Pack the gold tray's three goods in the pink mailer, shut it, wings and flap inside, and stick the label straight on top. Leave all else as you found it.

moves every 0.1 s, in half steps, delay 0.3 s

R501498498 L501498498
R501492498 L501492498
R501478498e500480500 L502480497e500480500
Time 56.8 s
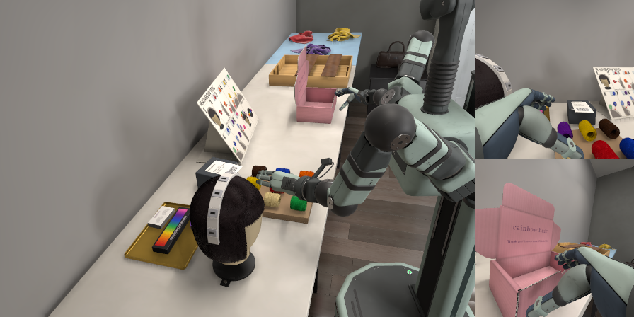C531 R604666644423559525498459591081t513490603i518589604m503590605r489590602e662593591 L518651475482552583594535498081t513510603i518411604m503411605r489410602e568581407

R502462497e501466503 L504466498e497466498
R504456498e501460503 L504458498e496460499
R501464498e501466503 L501464498e497464501
R501476498e499478502 L501476498e497478501
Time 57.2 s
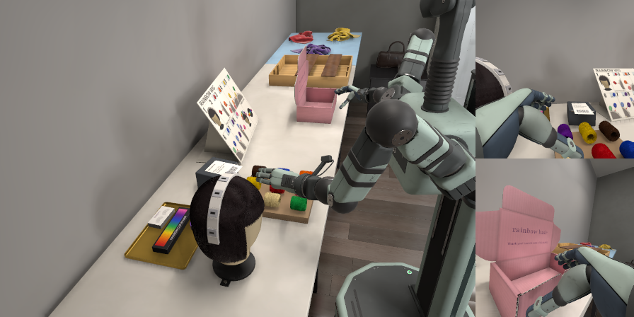C531 R604661644423559525498459591081t513490603i518589604m503590605r489590602e662589591 L518647475482553583594535498081t513510603i518411604m503411605r489410602e568577407

R501490498
hold
hold
hold
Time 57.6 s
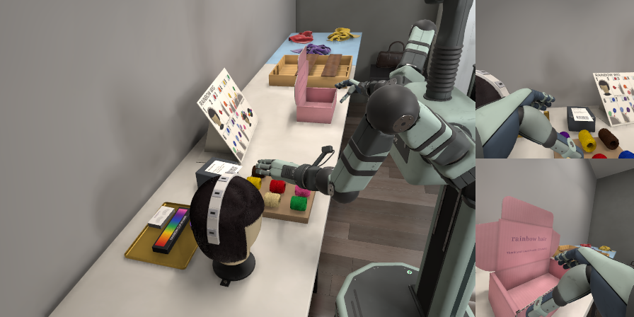C531 R604656644423559525498460591081t513490603i518589604m503590605r489590602e662584591 L518642475482553583594535498081t513510603i518411604m503411605r489410602e567572407

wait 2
L504500501501502498500
L508504506501504498500e499508487
L512506511502506497500e499516473
L516506513503510495500e500520464
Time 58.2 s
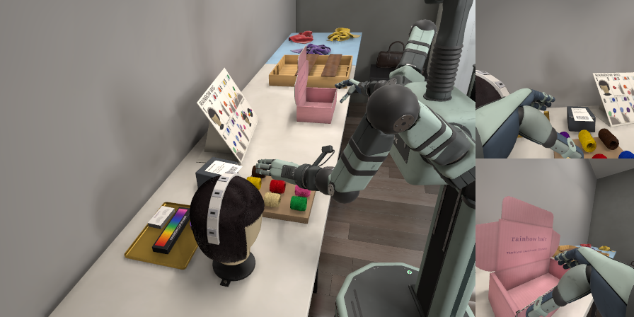C531 R604656644423559525498460591081t513490603i518589604m503590605r489590602e662584591 L518642475482552583594535498081t513510603i518411604m503411605r489410602e568572407

L519506515504514493500e501526460
L522506517504516493500e503532452
L525502517504516493500e508538445
L524496514506518494500e512542438
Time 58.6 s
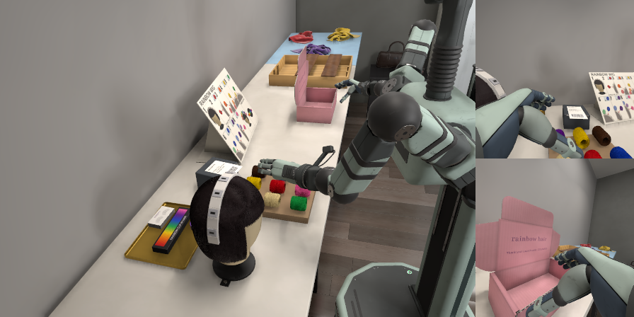C531 R604656644423559525498460591081t513490603i518589604m503590605r489590602e662584591 L521643478489551585595532493081t513510603i518411604m503411605r489410602e567576400

L525490509505518496500e519546436
L523484501505518496500e527554431
L521478490506518499500e534560427
L517474478504516501500e541562431
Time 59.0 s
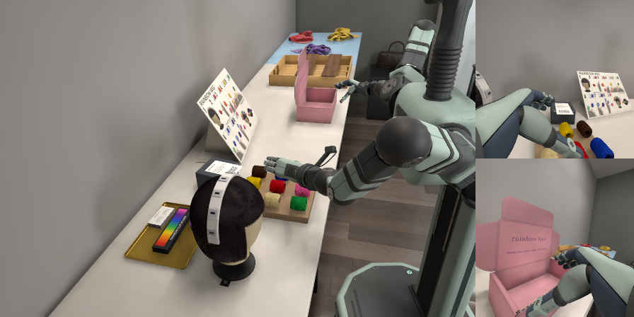C531 R604656644423559525498460591081t513490603i518589604m503590605r489590602e662584591 L526643482502548587594528482081t513510603i518411604m503411605r489410602e570585387

L515474467502514501500e551562435
L512474453502512501500e561560437
L511476437499508502500e571560441
L512478424e579560447
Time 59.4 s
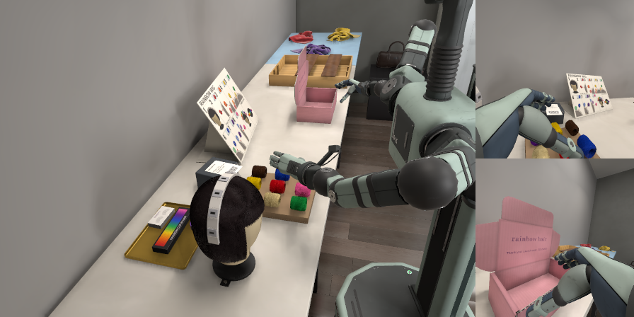C531 R604656644423559525498460591081t513490603i518589604m503590605r489590602e662584591 L530639480513546588592528472081t513510603i518411604m503411605r489410602e576595376

L516482415496502499500e583556455
L519488407494500498500e584552465
L524492403492498497500e587544471
L531496400492496494500
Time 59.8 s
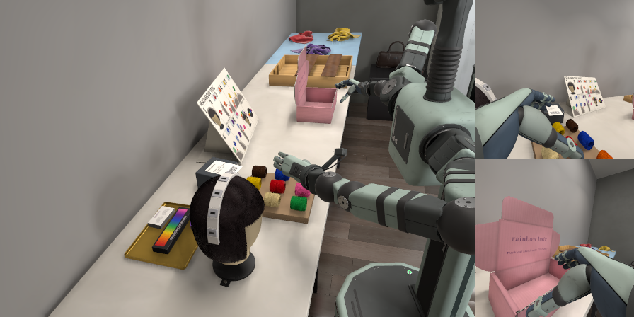C531 R604656644423559525498459591081t513490603i518589604m503590605r489590602e661584591 L532634465517547587590529467081t513510603i518411604m503410605r489410602e595612361

L534498402492494494500
L538500407493492493500e584526493
L542500415491492492500e579516500
L544502424492492490500e572512505
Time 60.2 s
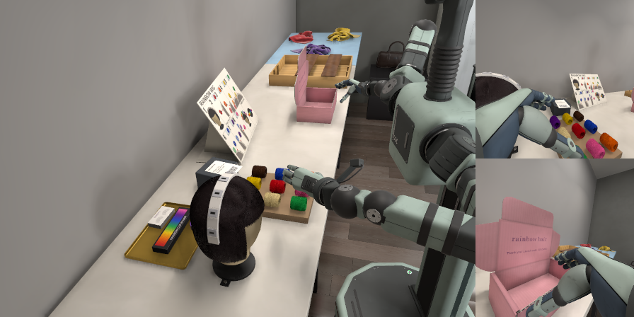C531 R604656644423559525498459591081t513490603i518589604m503590605r489590602e661584591 L538633444516551584591524468081t513510603i518411604m503410605r489410602e615621356

L541500436494492491500e562510508
L538498446496494492500
L532500459496496492500
L526500469497496493500
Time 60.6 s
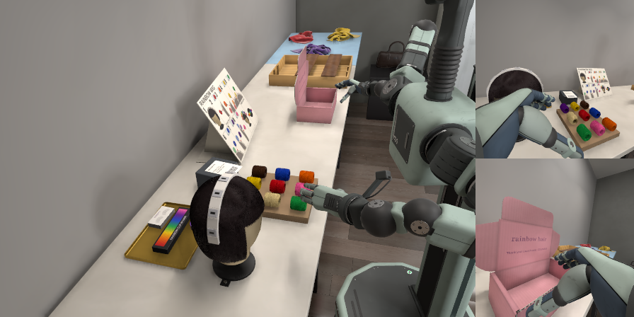C531 R604656644423559525498459591081t513490603i518589604m503590605r489590602e662584591 L546633426514554583595517473081t513510603i518411604m503410605r489410602e631624357

L515500481
L508500491
hold
hold
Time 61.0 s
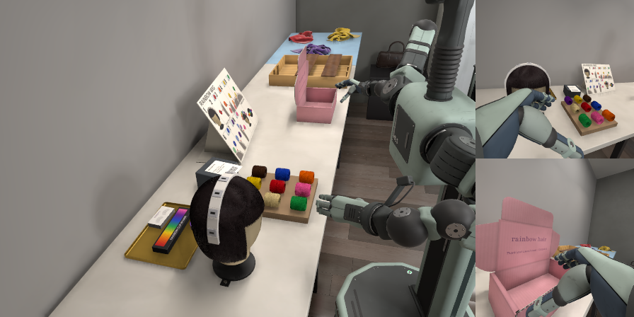C531 R604656644423559525498459591081t513490603i518589604m503590605r489590602e661584591 L553633417513556582596512476081t513510603i518411604m503410605r489410602e637625358

hold
B502503501
L500500500500498500500 B508513505
B516526511
